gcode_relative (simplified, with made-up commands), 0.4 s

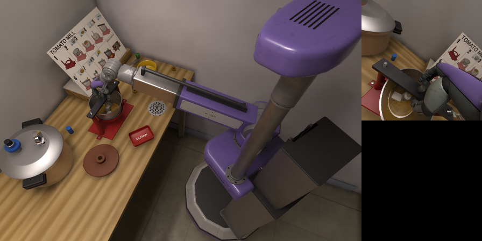R 604 480 191, -7 -2 -100, 83 56 -6, 47, tips 14 17 122, 23 78 123, 6 78 123, -9 31 77, -18 31 68. Base. Camera -187 559 1069, 45 -31 -84, -55 -84 2

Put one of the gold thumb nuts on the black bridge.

G91 G1 X6.9 Y-12.6 Z49.8 A-0.1 B0.0 C-0.5 S47.0
